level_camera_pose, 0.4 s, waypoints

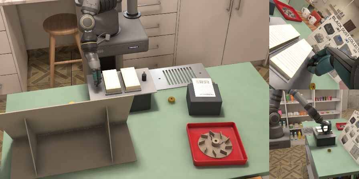R -149 849 1087, 0 100 -3, 20 -3 -98, 11, tips 12 27 104, 20 50 105, 5 51 105. Base. Camera 1748, 0 64 77, 100 0 0
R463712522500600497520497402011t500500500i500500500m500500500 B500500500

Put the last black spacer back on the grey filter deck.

R463715522500600497520497402000t501512496i499494498m500494497
